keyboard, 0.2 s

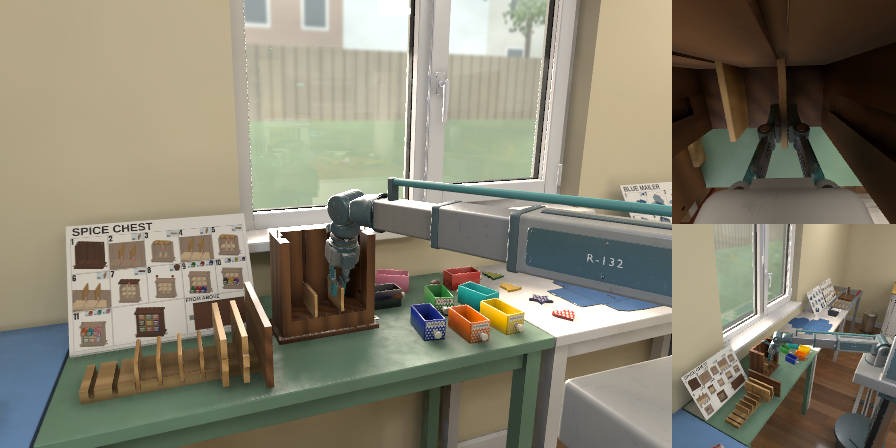R 2 417 1079, -10 96 27, 94 0 35, 7. Base. Camera 1318, 0 23 97, 100 0 0

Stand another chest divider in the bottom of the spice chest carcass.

> f1 w1 x7
